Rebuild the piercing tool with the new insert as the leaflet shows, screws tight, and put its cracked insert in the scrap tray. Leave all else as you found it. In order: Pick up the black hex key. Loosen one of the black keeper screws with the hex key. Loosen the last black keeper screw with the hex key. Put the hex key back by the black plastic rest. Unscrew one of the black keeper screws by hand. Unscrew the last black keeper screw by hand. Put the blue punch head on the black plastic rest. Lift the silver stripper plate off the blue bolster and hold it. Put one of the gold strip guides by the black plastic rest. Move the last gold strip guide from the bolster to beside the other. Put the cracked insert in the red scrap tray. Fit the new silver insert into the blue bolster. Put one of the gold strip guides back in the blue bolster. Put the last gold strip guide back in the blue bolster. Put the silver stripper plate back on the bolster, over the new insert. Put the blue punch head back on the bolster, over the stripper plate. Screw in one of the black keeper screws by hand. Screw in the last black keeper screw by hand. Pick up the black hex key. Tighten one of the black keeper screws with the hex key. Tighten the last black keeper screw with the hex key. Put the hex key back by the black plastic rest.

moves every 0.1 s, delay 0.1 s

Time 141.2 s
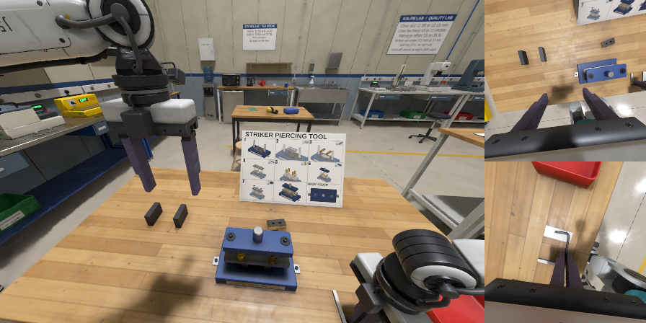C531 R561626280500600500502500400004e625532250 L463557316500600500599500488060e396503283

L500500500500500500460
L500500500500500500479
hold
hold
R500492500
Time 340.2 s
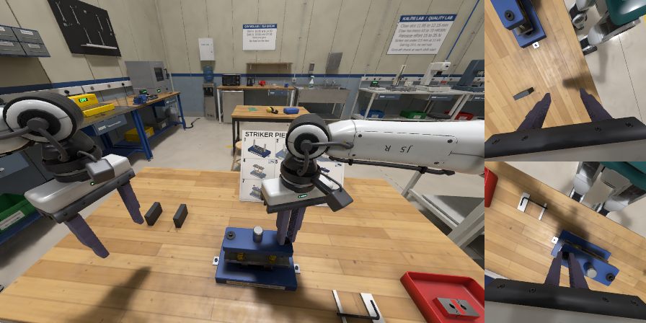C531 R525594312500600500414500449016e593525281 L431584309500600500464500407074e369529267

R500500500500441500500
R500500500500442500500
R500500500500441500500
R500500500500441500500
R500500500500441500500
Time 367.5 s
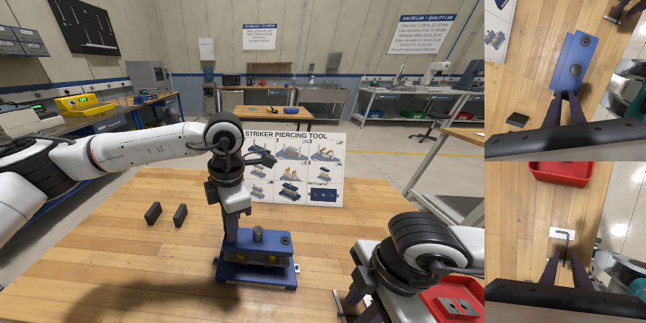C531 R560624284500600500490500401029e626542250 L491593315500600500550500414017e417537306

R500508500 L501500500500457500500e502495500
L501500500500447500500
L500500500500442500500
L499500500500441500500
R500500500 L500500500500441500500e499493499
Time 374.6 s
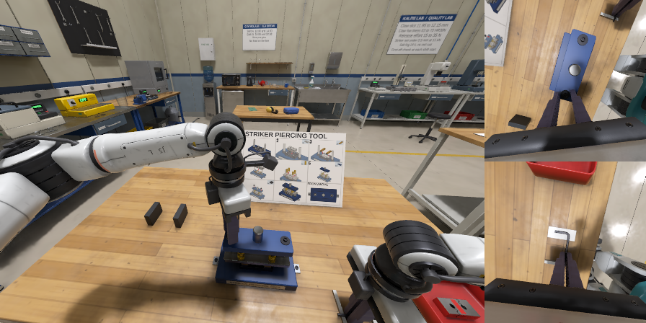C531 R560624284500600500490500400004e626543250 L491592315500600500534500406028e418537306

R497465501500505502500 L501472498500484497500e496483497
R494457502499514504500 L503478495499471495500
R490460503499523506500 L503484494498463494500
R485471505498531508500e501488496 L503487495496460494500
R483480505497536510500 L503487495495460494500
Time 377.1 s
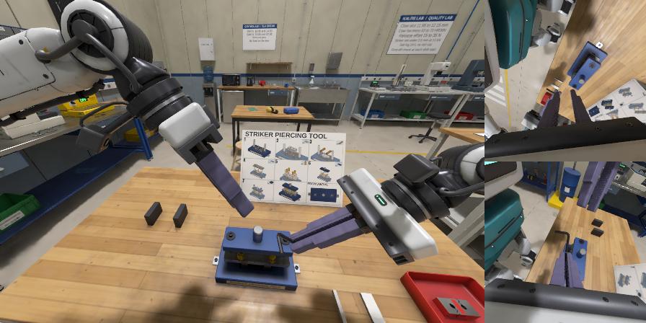C531 R521574297426566508504493600004e628534243 L499553300554584494446540574028e392518289

R497497501495505502500 L503487494476467496500e491492489
R499499500498502501500 L509495494477470496500e495494493
L519509494479474496500
L523518494485481498500
L520518496493491499500
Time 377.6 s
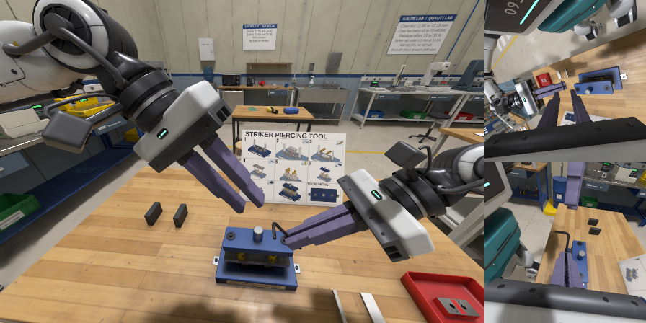C531 R519573297424564508511500599004e628534243 L506553297563577493423563511028e391515287

L513513498
L506507499
L502503500500500500500
L501502500
hold
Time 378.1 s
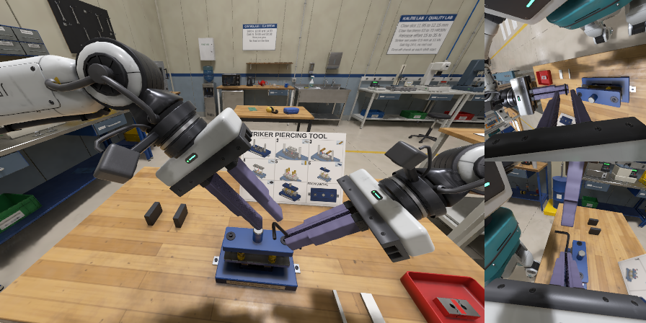C531 R519573297424564508510500599004e628534243 L510557296563577493423564509028e393516289

hold
hold
L509513499500500499500
L517525499
R500500501 L519525499
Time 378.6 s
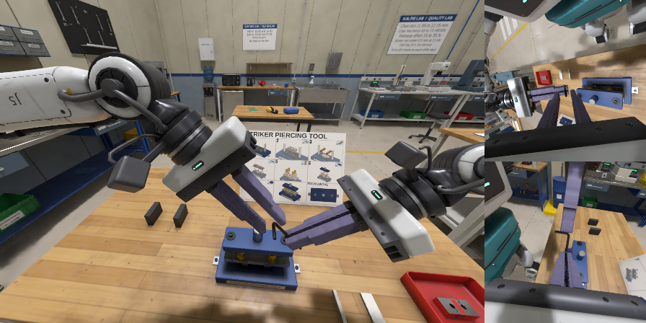C531 R520573297424564508510500599004e628534243 L513562296564577493424564509028e396517291

L516519499
L509510499500499499500
hold
L499500500
L499500500500500500500
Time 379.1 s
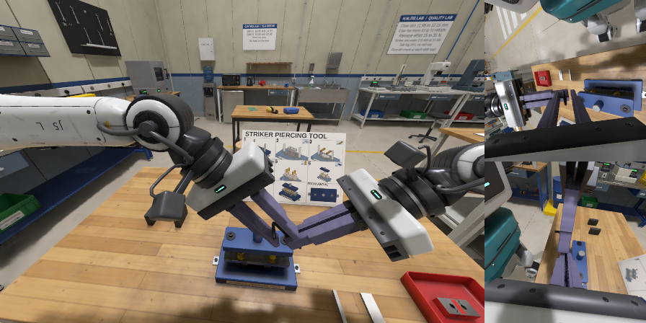C531 R519573297424564508510500599004e628534243 L518568295565576493424565508028e399517294

L500500500500500500472
hold
hold
hold
hold
hold
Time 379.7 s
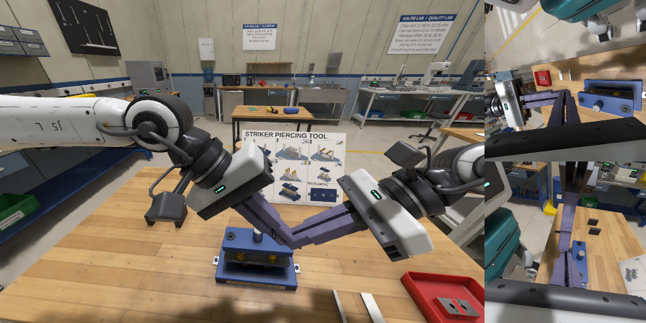C531 R519573297424564508510500599004e628534243 L518568295565576493424565508004e399518294

hold
hold
R500500500500500500540
hold
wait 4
R505496499
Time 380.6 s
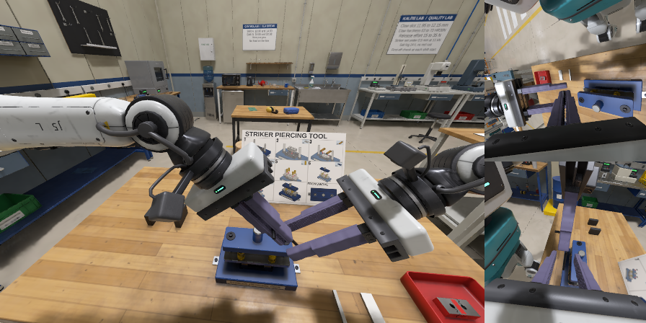C531 R519573297424564508510500599044e628534243 L518568295565576493424565508004e399518294

R513489499
R517485498
R515488498
R510492499
R505495500
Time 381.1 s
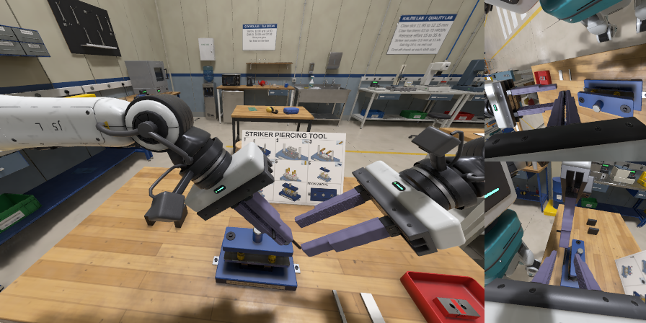C531 R526567296424564508510500599044e630534238 L518568295565576493424565508004e399518294

R502498500
R501499500
hold
hold
hold
R513499498 L503502505493491506500
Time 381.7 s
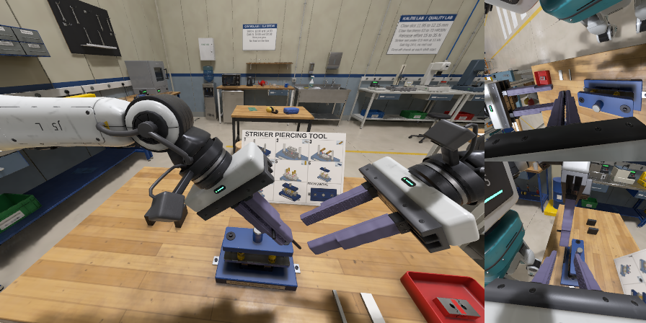C531 R527566296424564508510500599044e630534237 L518568295565576493424565508004e399518294

R526499496 L506504509487481513500
R537498494 L508506512483473518500
R542498493 L508506514482467520500
R544498493 L508506515484464520500e551466497
R544498492 L508506515487462520500
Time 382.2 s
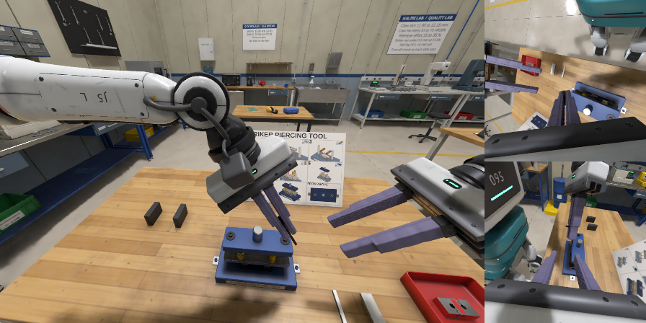C531 R546565293424564508511500599044e633539223 L522571302540592495419533451004e420503295

R544497493 L509505515489461520500
R542497494 L509505515492460520500
R533499495 L508505515495460519500
R522500496 L507506514498463518500
R511499498 L504510510500474512500
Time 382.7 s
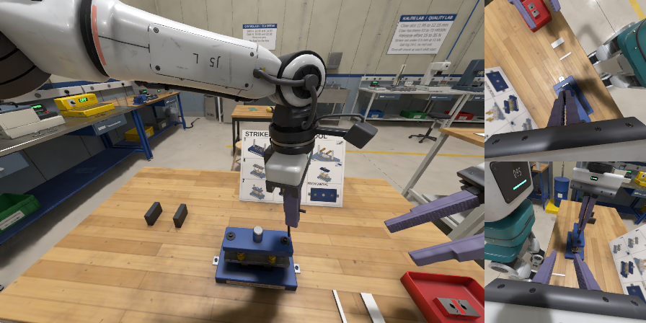C531 R565564289423564508511500599044e633542213 L526573309509600499464502407004e451495289

L502512505501486506500
L500510502500494502500
L500505501
L501502501
hold
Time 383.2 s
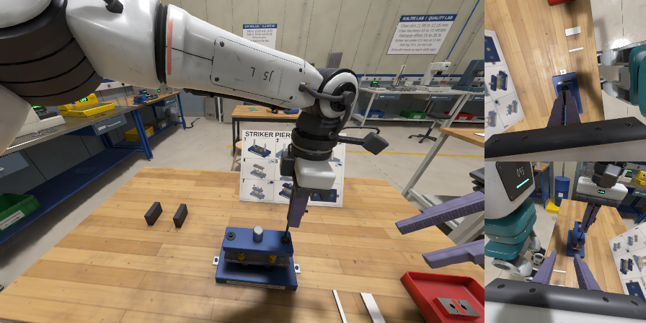C531 R567564289424564508510500599044e634542213 L527578311499600500483500401004e457496288

L500501500
hold
hold
hold
L500501499500503500500
L500502499500505500500
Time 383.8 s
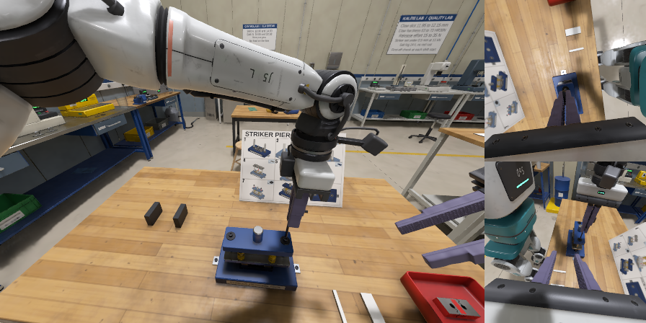C531 R567564289424564508510500599044e634542213 L527578311500600500481500402004e457496289

L500503499500506500500
L500504499500507500500
L500504500501507500500
L500503500501507501500
L499503499500512501500
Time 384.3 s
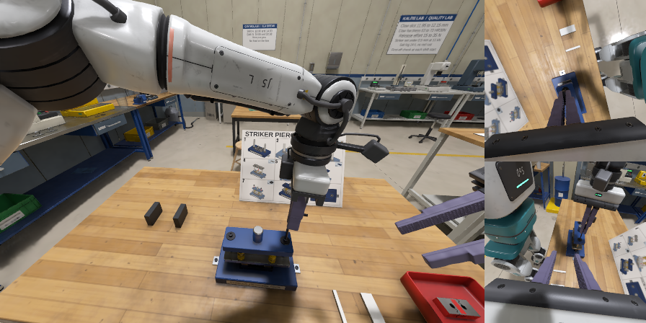C531 R567564289424564508510500599044e634542213 L527580311499600501469501405004e457497289

L499504499500518500500
L498503499500526500500
L498503498499532500500
L498503498499538501500
L498504498500542501500
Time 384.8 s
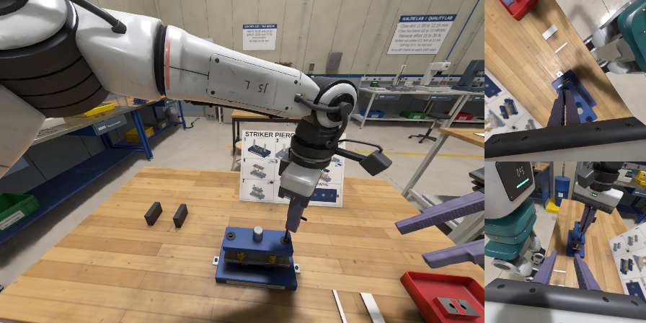C531 R567564289424564508510500599044e634542213 L526580310500600501432500427004e454500293

L497504499500544500500
L497503499499544500500
L497503500499544500500
L497504500500543500500
L497504500500540500500
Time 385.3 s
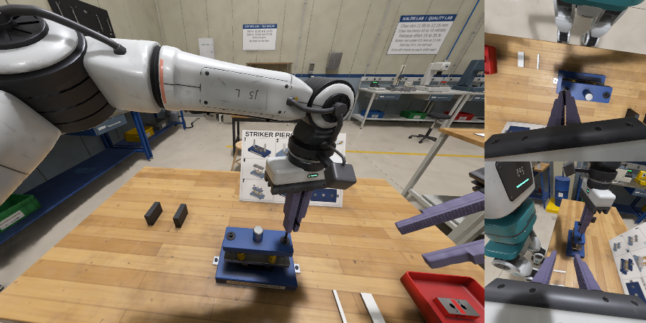C531 R567564289424564508510500599044e634542213 L525580309500600501400500500004e451505297

L497504501500535501500
L498503501499529501500
L498503501499525500500
L498504501500523500500
L499504501500523500500
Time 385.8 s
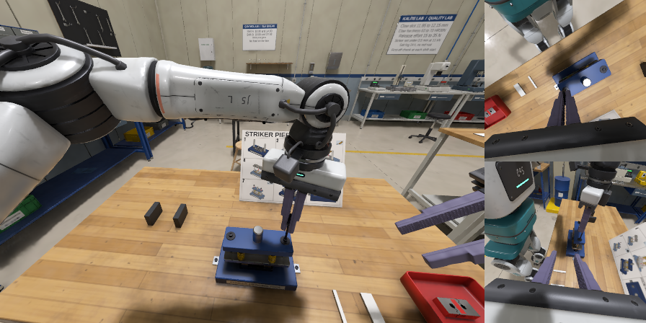C531 R567564289424564508510500599044e634542213 L524580310501600501419500558004e449509299

L499504501500523501500
L499503501499523501500e499504502
L499503502499523500500
L499504501500523500500
L499504501500522500500
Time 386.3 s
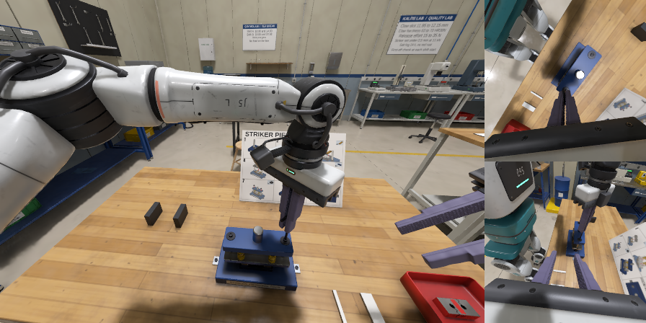C531 R567564289424564508510500599044e634542213 L523580310501600501447500585004e448512301

L499504502500522500500
L499504502499523501500
L500504502500523501500
L500504501500523501500
L500504502500523500500
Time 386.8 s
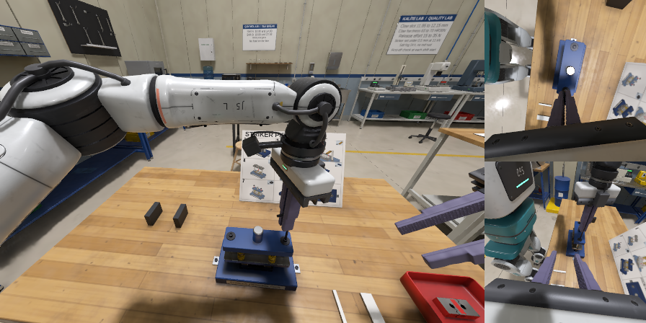C531 R567564289424564508510500599044e634542213 L523580311501600501486499599004e448514302

L500504502499523500500
L500503502499522500500
L500503501500522500500
L501503501501523500500
L501501501500523500500
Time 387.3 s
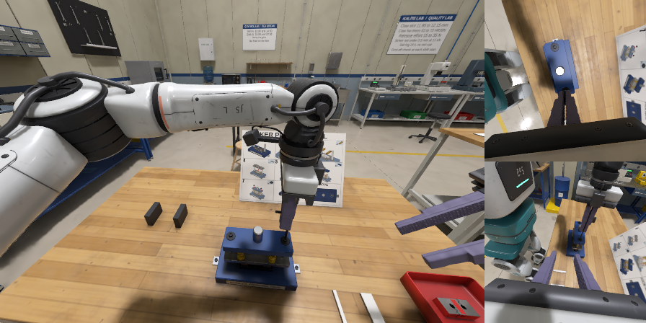C531 R567564289424564508510500599044e634542213 L523581312501600500528500596004e448517303

L501501501500522501500
L501501501500522500500
L501501501500523500500
L501501501500523500500
L501501501500522500500
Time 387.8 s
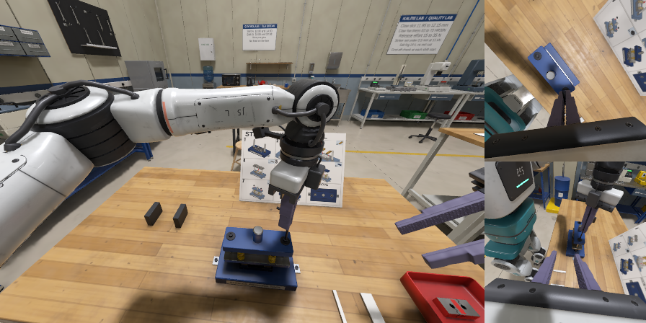C531 R567564289424564508510500599044e634542213 L523581313500600500568500574004e449520304

L501501501500517500500
L500500500500493500500
hold
hold
L500500500
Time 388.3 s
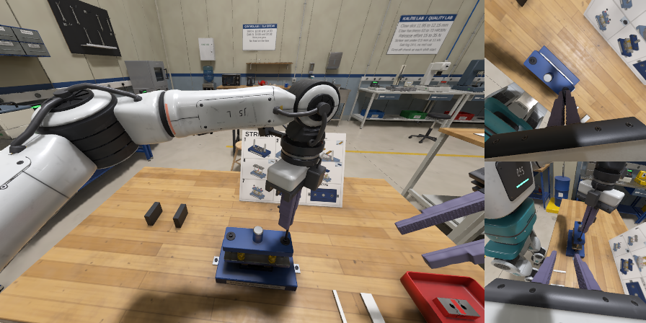C531 R567564289424564508510500599044e634542213 L523581313500600500569500572004e449520304

hold
L500500500500504500500
L500501500500514500500
L501501501500517500500
L500501500499510500500
hold
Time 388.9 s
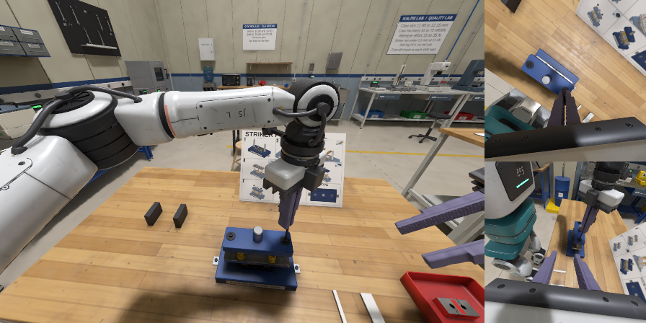C531 R567564289424564508510500599044e634542213 L524581313501600500579500561005e449521304

hold
L499500499500490500500
L499499498500478500500
L499494499499482500500
L499486500499491500500
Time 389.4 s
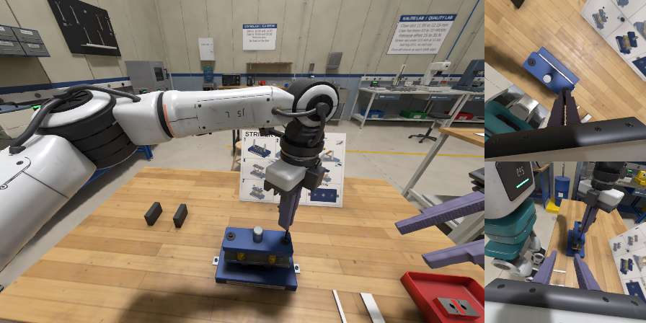C531 R567564289424564508510500599044e634542213 L523581312501600500566499575004e448520304

L499474500500493500500
L497467500500488500500
L492476500500472500500
L487490501500456501500
L485499501500449501500e486488496
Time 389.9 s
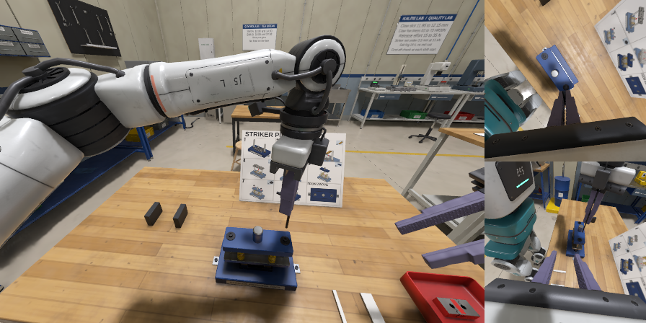C531 R567564289424564508510500599044e634542213 L520568313501600500527500596004e446513301

L485500501500448500500e484487495
L485500500500448500500e484488495
L485500501499448500500e485489495
L485500501499448500500
L485500501500448500500
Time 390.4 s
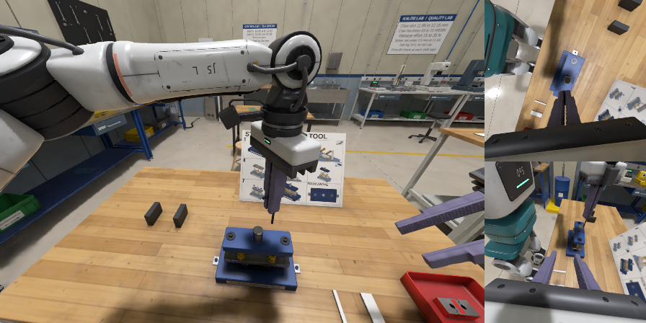C531 R567564289424564508510500599044e634542213 L512568313501600500435501576004e438506299

L485500501500448501500
L485500501500448501500
L485500501500447501500
L485499501500447500500
L485499501500448500500e489484488
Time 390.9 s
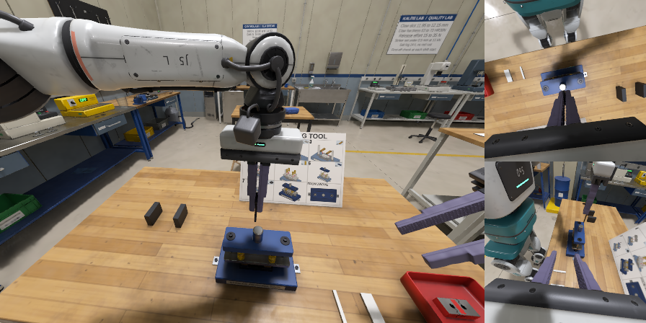C531 R567564289424564508510500599044e634542213 L504568314500600500400500497004e431500295

L485500500500448500500
L485500500500448501500
L485501501500448501500
L485507501500449500500
L487514501501453500500
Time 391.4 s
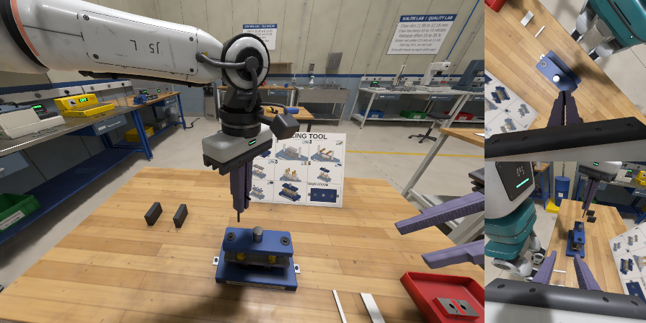C531 R566564289424564508510500599044e633542213 L495570315500600500455500411004e426492288

L492519500500469500500
L497520500500487500500
L499515501
L499507500500499500500
L500502500
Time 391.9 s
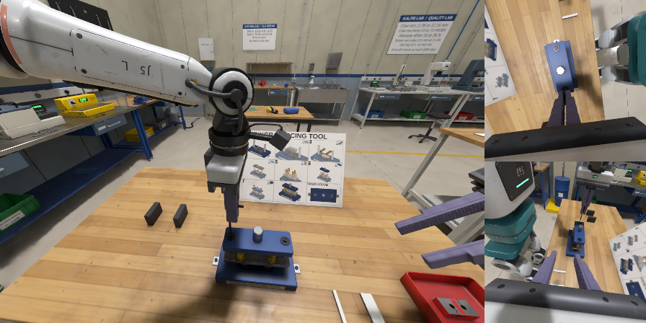C531 R567564289424564508510500599044e634542213 L493578315500600500483500402004e425493288

hold
hold
L500500500
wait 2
L501501499500503500500
L501502499500506500500
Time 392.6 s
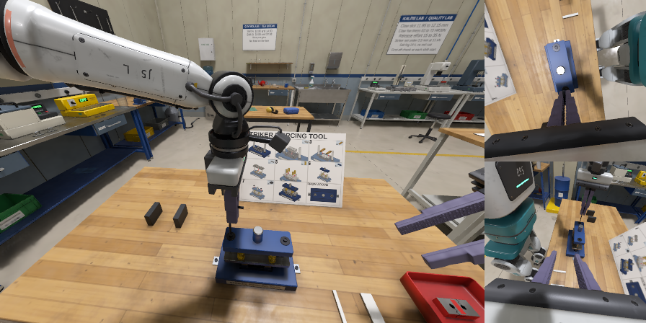C531 R567564289424564508510500599044e634542213 L493578315500600500481500402004e425493288

L500503500500506500500
L500504500500506501500
L500504500500507501500
L500503499500508500500
L499503499500512500500
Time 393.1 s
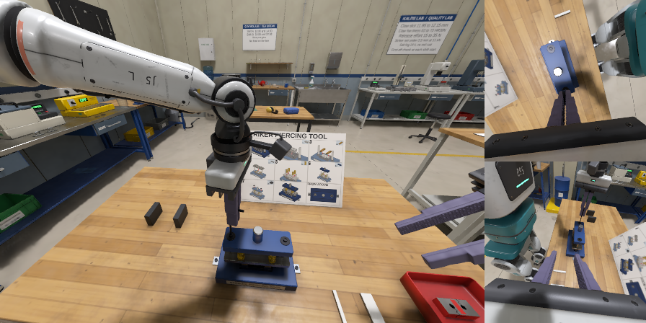C531 R567564289424564508510500599044e634542213 L493580314499600500467500406004e425494290

L499504499500518500500
L499504498500525500500
L499504498500532500500e494507504
L498504498499538500500e493509505
L498504498499542500500
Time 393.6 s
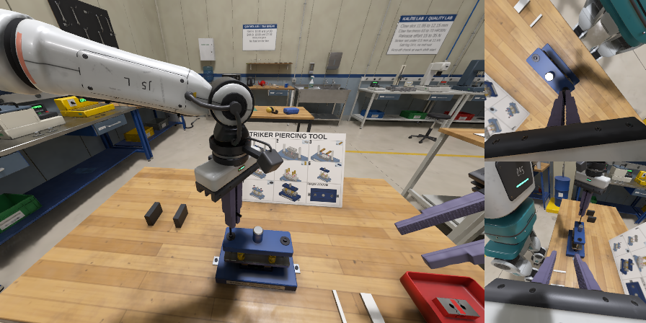C531 R567564289424564508510500599044e634542213 L492580314499600501421500439004e423497292

L497504499499544500500
L497504499499544500500
L497504500499544500500
L497501500499543500500
L497501500500539500500
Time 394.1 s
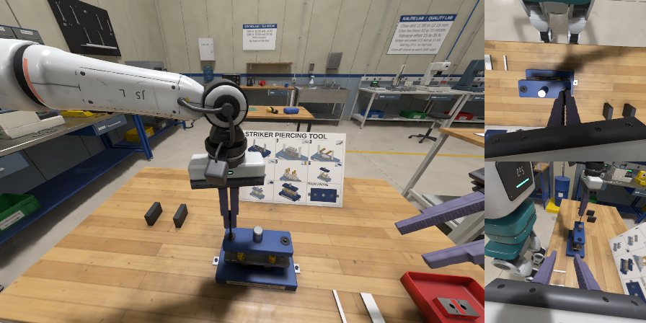C531 R567564289424564508510500599044e634542213 L491581313499600501400499508004e419504295

L498501501500534500500
L498501501500529500500e497506502
L499501501499525500500
L499501501500523500500
L499501501500522500500
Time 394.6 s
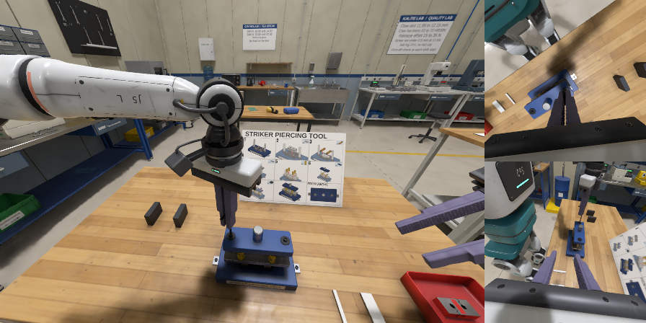C531 R567564289424564508510500599044e634542213 L490581313500600501419499559004e417508297

L499501501500522500500
L499501501500522500500
L499501501500522500500
L500501501499522500500
L500501502499523500500e499504502
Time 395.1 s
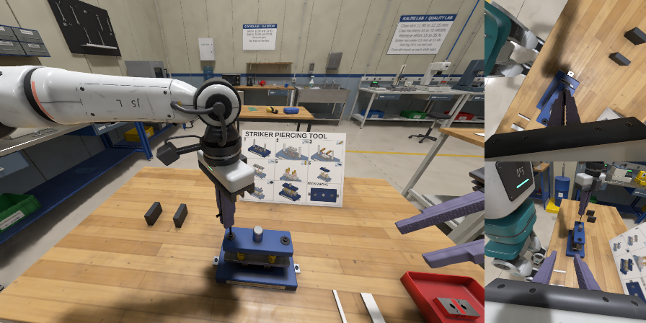C531 R567564289424564508510500599044e634542213 L489581314500600501450499586004e416511298

L500501502500523500500
L500501501500522500500
L500501501500522500500
L500501502500522499500
L500501502500522499500
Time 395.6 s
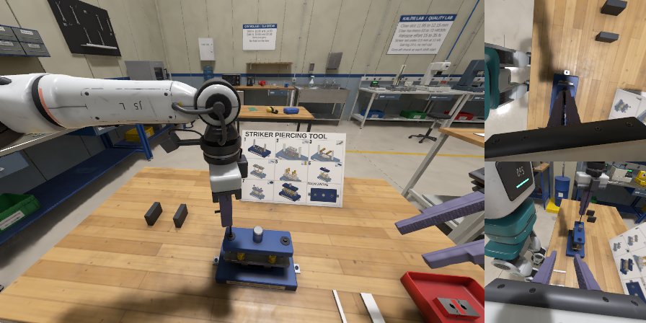C531 R567564289424564508510500599044e634542213 L489581315500600501490499600004e415514299

L501501502500522500500
L501501502500522500500
L501501502500522500500
L501501501500522500500e500503501
L501501501500523500500
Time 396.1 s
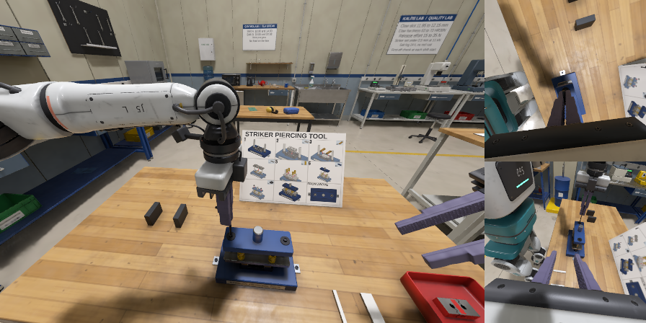C531 R567564289424564508510500599044e634542213 L489581316500600500532500595004e416516300

L501501501499523500500
L501501501499522500500
L501501501500521500500
L501501501500516500500
L501501500500511500500
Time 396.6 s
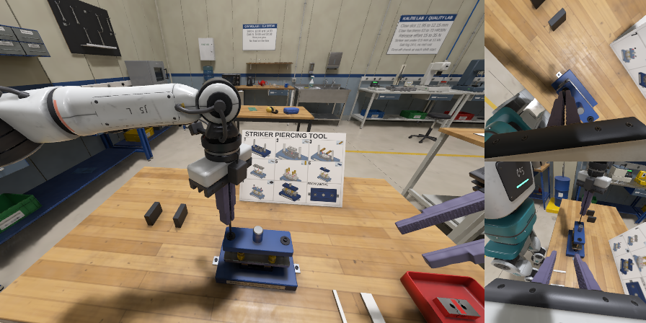C531 R567564289424564508510500599044e634542213 L490581316500600500566500575004e416519301

L501501500500509500500
L501501500500508500500
L501501500500508500500
L501501500500508500500
L501501500500509500500
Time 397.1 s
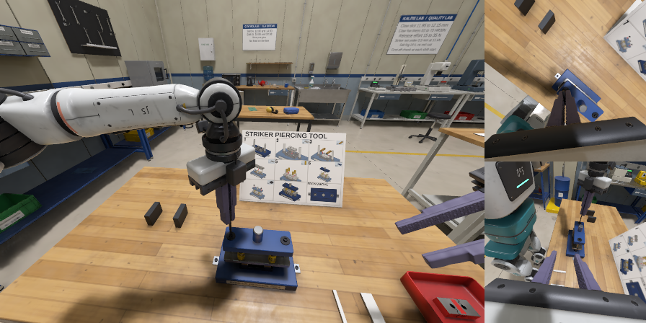C531 R567564289424564508510500599044e634542213 L490581317500600500575500566004e416519302

L501501500499509500500
L500500500500497500500
hold
hold
hold
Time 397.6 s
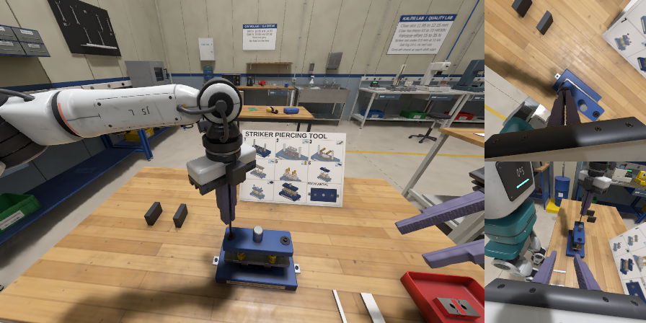C531 R567564289424564508510500599044e634542213 L490581317500600500575500566004e416520302

hold
L501500501500509500500
L501501501499518499500
L501501501500514499500
hold
hold
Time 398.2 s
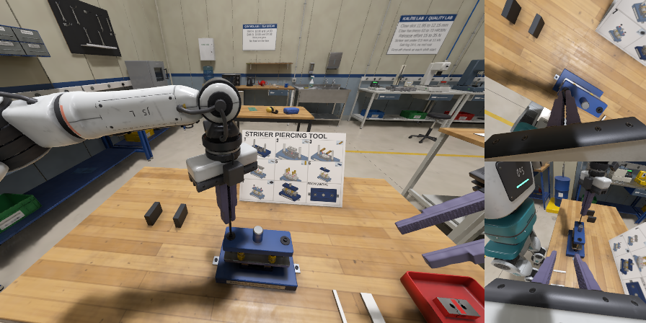C531 R567564289424564508510500599044e634542213 L490581317501600500584499554005e416521302

R500500500500500500485 L500500500499492500500
L499499499499482500500
L500496499500483500500
L500491499500487500500
L502483498500490499500
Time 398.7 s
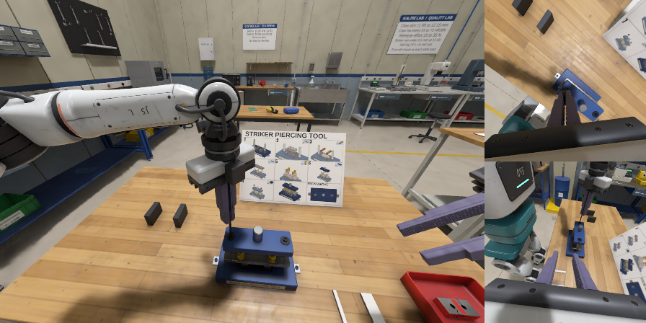C531 R566564289424564508510500599029e634542213 L490580316501600500572500570004e416519302

L504479496499488497500
L509483491498478493500e494490494
L513490487497468490500e489492493
R500500500 L515494485495464489500e487496494
L516495485493463489500e487498494
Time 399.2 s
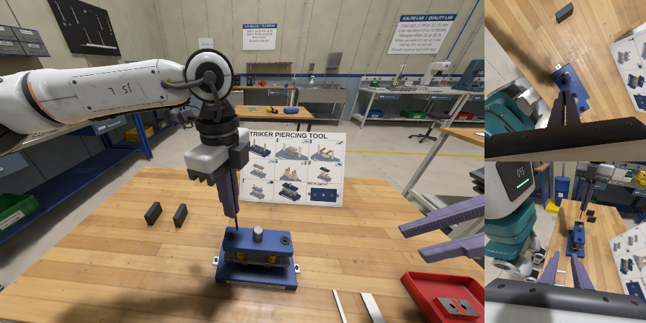C531 R566564289424564508510500599029e634541213 L494572312512599499537497593004e412515299

L516495485491462489500e487498494
L516494485490463489500e487497493
L516493484488463489500
L515494485486464489500
L515494485485465489500
